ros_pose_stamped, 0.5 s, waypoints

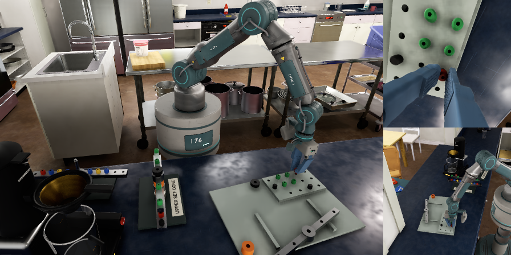R 514 278 45, 0 0 -100, -100 5 0, 13. Base. Camera 1120 -377 720, -81 29 -52, 34 94 -1
pose: {position: {x: 0.5142, y: 0.2777, z: 0.0454}, orientation: {x: -0.689, y: 0.725, z: -0.002, w: 0.001}}
gripper: {position: 0.0131}
base: {forward: 0.0000, left: 0.0000, turn_left: 0.000}

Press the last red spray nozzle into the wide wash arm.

pose: {position: {x: 0.4854, y: 0.1825, z: 0.1022}, orientation: {x: -0.676, y: 0.737, z: 0.001, w: 0.002}}
gripper: {position: 0.0000}
base: {forward: 0.0002, left: 0.0002, turn_left: 0.000}
